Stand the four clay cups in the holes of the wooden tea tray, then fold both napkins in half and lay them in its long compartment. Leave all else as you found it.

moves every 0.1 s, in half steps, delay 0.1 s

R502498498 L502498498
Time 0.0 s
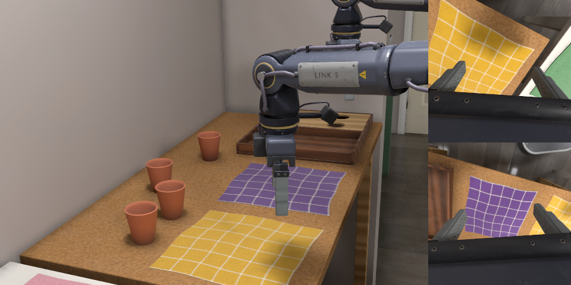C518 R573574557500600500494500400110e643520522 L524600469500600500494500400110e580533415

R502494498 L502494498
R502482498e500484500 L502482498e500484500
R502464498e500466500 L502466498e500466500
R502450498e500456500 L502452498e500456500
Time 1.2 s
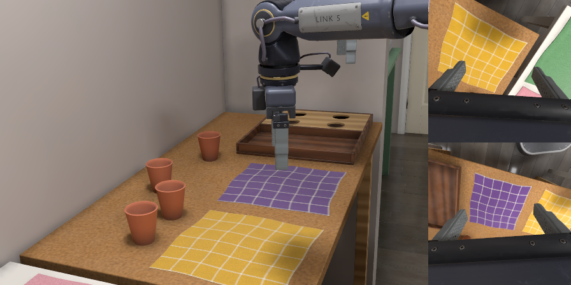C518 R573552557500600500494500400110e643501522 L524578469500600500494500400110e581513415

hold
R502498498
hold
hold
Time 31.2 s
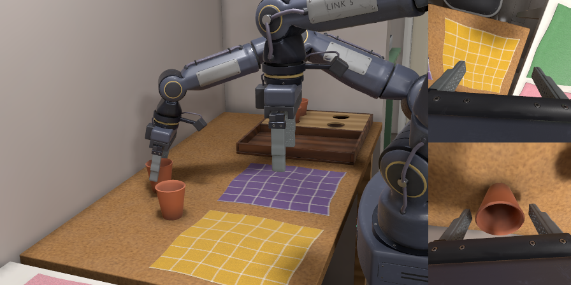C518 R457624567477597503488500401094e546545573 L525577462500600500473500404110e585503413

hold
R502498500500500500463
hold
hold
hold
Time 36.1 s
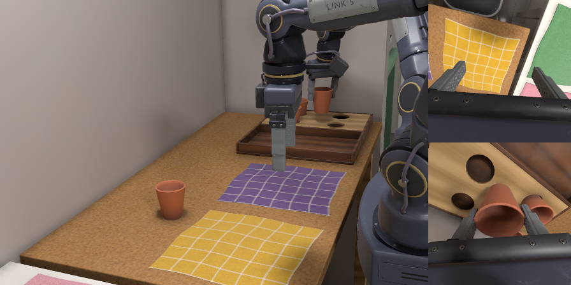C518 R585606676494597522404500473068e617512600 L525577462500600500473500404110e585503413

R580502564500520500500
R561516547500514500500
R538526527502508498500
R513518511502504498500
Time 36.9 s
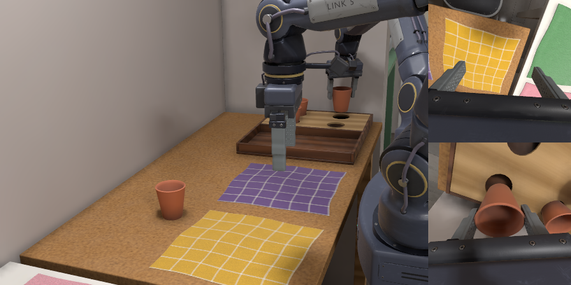C518 R603610691498597523401501489068e619520608 L525577462500600500473500404110e585503413

hold
R500498496
R500496494
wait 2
R500498498500500502500
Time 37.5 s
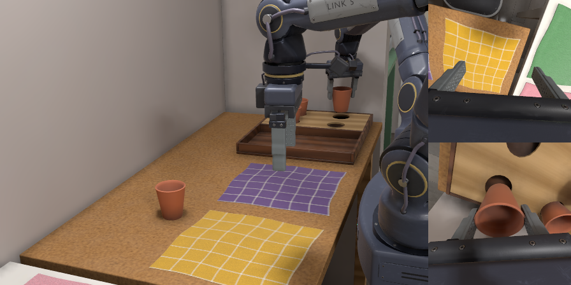C518 R603610691498597523401500488068e619519608 L525577462500600500473500404110e585503413

hold
R502506498
R502522498
R504536500
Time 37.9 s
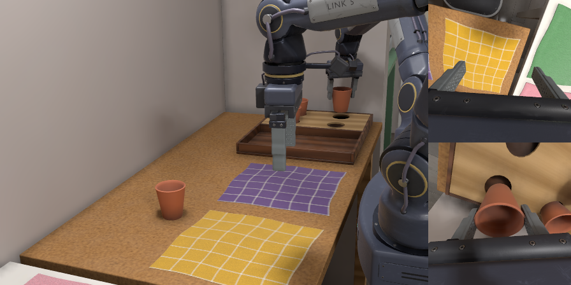C518 R603611691497597523401500489068e619520608 L525577462500600500473500404110e585503413

R504540500
R502536498
R500532496
R500522498500500500513
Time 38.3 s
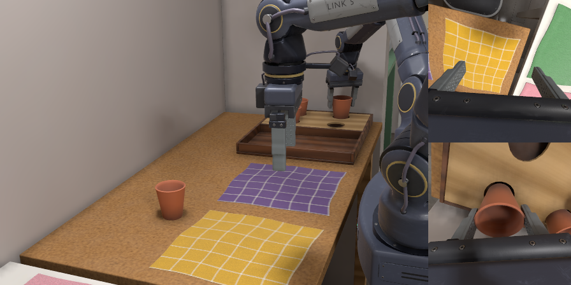C518 R603619691497597522401500488068e618523611 L525577462500600500473500404110e585503413

R502510498
hold
hold
hold
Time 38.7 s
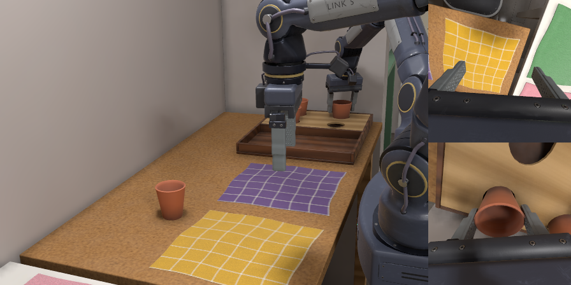C518 R603622691497597523401500488068e618524612 L525577462500600500473500404110e585503413

R500498498
hold
hold
R501470492
R499442482
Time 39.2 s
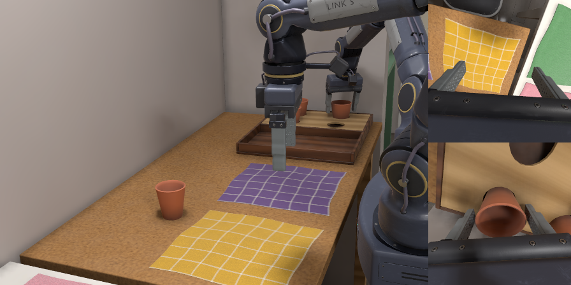C518 R603622691497597522401500488081e618524612 L525577462500600500473500404110e585503413

R487428463500494500500
R470434444500490500513
R449456428500484500500
R436480417500480498500
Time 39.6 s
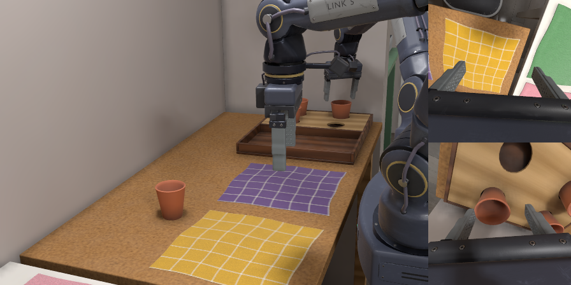C518 R599609682496597523401500484081e619515604 L525577462500600500473500404110e585503413

R428494410500476498500
R426496410500476500500
R426498412498476500500
R426500412498476500500
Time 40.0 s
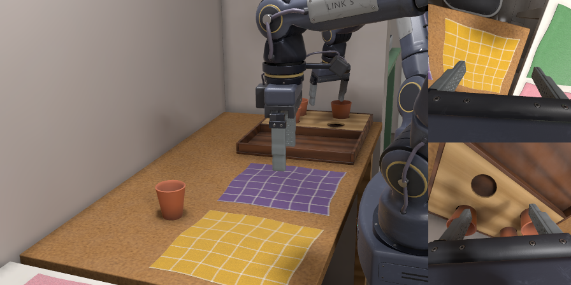C518 R583607664493597522406501467094e619508594 L525577462500600500473500404110e585503413

R428500412498474500500
R428498412500474500500e503490484
R426498412500474500500
R428500412500476500500
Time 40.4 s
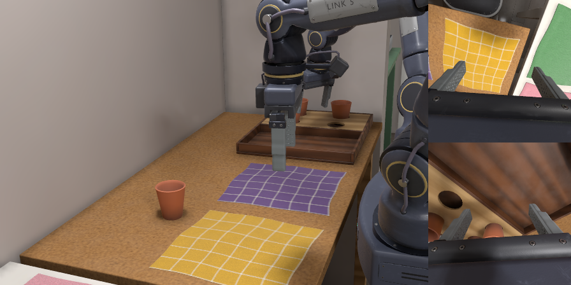C518 R567608645490597520414501449094e619504589 L525577462500600500473500404110e585503413

R428500414498476500500
R426500412498474500500
R428500412498474500500
R430498413500474500500
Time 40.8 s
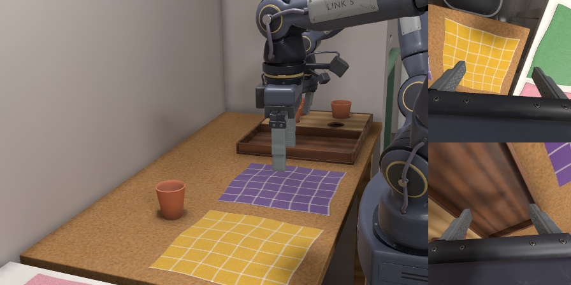C518 R552608626487598517425501434094e616503588 L525577462500600500473500404110e585503413

R428498412500474500500
R426500410498472500500
R428500414498474500500
R430498415500474502500
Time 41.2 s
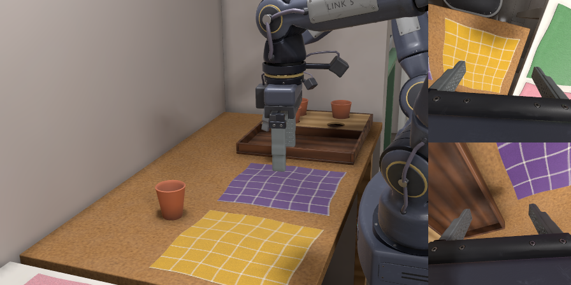C518 R536608608484598514439501421094e609504588 L525577462500600500473500404110e585503413

R430498413500474502500
R430500413500474500500
R428500412500474500500
R428500412498474500500
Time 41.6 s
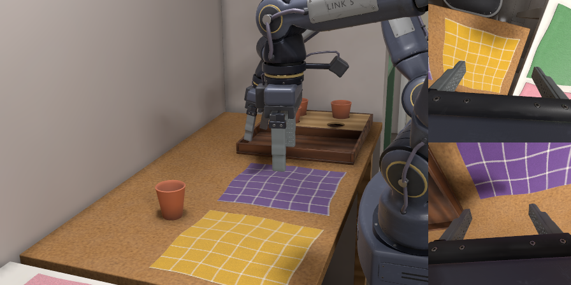C518 R521608589482598511455501411094e598506587 L525577462500600500473500404110e585503413

R428498410498474500500e434524493
R430498415500474500500e435526489
R430500413500474500500e433526483
R430500413500476500500e432528477
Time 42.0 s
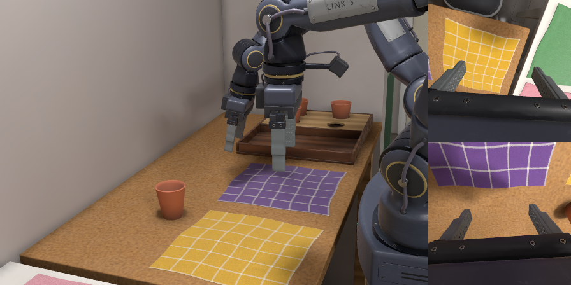C518 R505608571481598507473501404094e584511585 L525577462500600500473500404110e585503413

R428498412500476502500
R430498415500476502500
R428498410498474500500
R430500413498476500500
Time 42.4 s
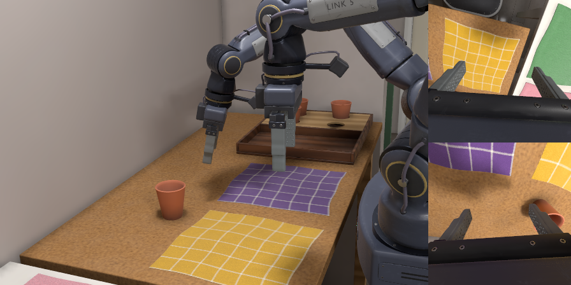C518 R489608552480598503491501400094e569517579 L525577462500600500473500404110e585503413

R430500415500476502500
R434500419500478502500
R447498434500482500500
R463498453500488500500
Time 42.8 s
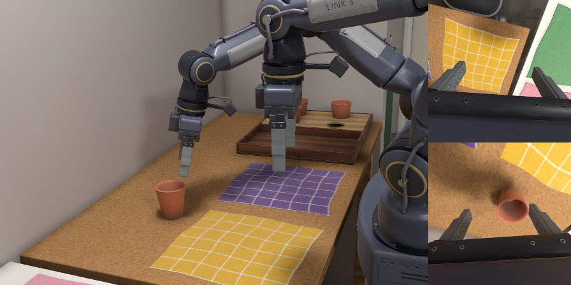C518 R475608534480598499508500400094e555527568 L525577462500600500473500404110e585503413

R480498474
R495500492500498502500
hold
hold
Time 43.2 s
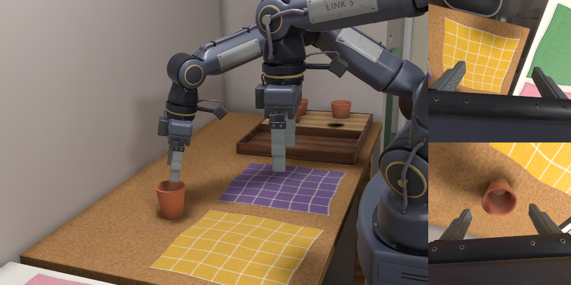C518 R471608529480598498512501401094e551531563 L525577462500600500473501404110e585503413

hold
hold
R504498504
R504498506
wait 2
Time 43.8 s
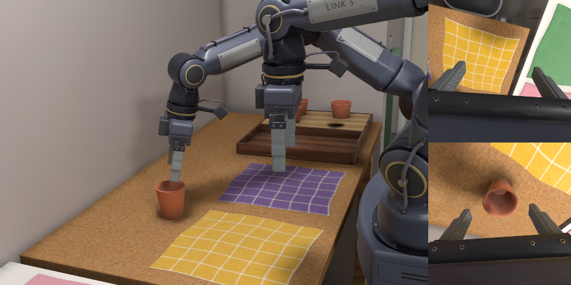C518 R471608529480598498512501401094e551531563 L525577462500600500473501404110e585503413

hold
R498518498498500500500
R494540496
R490552497
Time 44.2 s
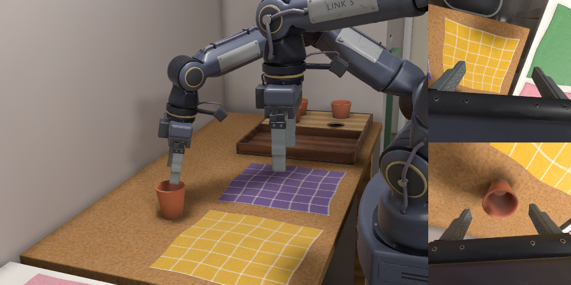C518 R470611529480598498512500401094e550532563 L525577462500600500473501404110e585503413

R490554497e480534499
R492548499e482532501
R494542500
R498522500
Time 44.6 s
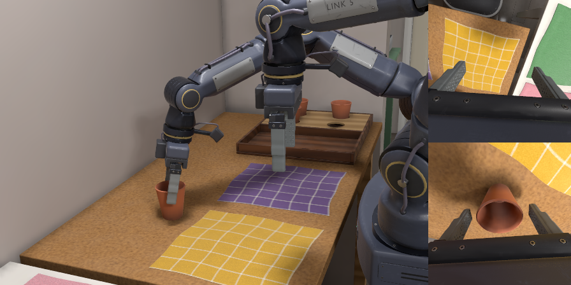C518 R468622529480598497512500401094e546538563 L525577462500600500473501404110e585503413

hold
hold
R502498502500500500463
hold
hold
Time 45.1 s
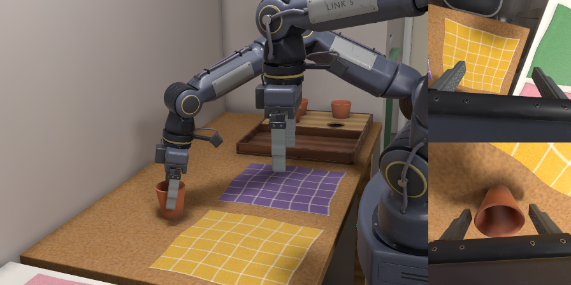C518 R467624529480598497512500401094e545540562 L525577462500600500473501404110e585503413

hold
hold
hold
hold
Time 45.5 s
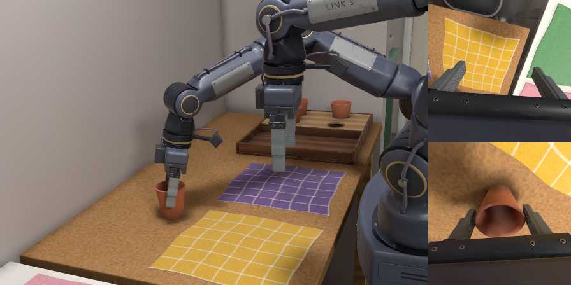C518 R467624529480598497512500401069e545540562 L525577462500600500473501404110e585503413

hold
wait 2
R506470502
R511442511500504500500
R532434534500510502500
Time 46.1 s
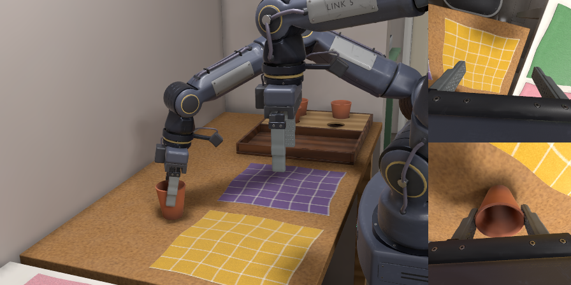C518 R468623529481598498512500401068e546539563 L525577462500600500473501404110e585503413

R558446560500518500500
R572464580500522500500
R576482584500524500500
R580492588500526498500e566456553
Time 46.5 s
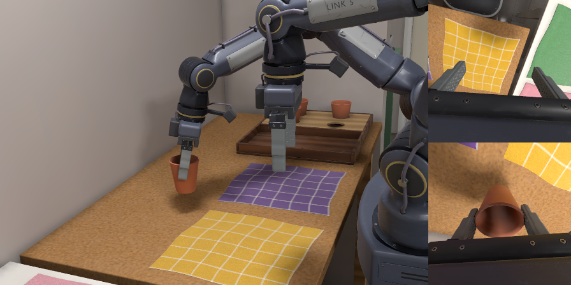C518 R477611540479598500501500400068e556526570 L525577462500600501473501404110e585503413

R580494588500526498500
R580494586500526500500
R578494584500526500500
R580494586500526498500
